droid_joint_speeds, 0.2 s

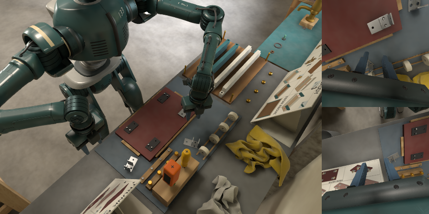R joints 97 78 -91 129 -86 93 -129, 336 -304 199, 0 0 -100, -2 100 0, 44. L joints 88 24 -100 88 89 -79 29, 484 81 100, -1 0 -100, 57 82 -1, 35. Torso joints 405. Base. Camera 754 -457 963, -37 45 -81, 75 66 2

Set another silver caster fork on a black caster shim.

[0.01, 0.00, 0.01, 0.00, 0.01, 0.01, 0.01, 0.60, -0.01, -0.45, 0.02, -0.73, 0.12, -0.01, -1.46, 0.68, -0.005, 0.000, 0.000, 0.00]
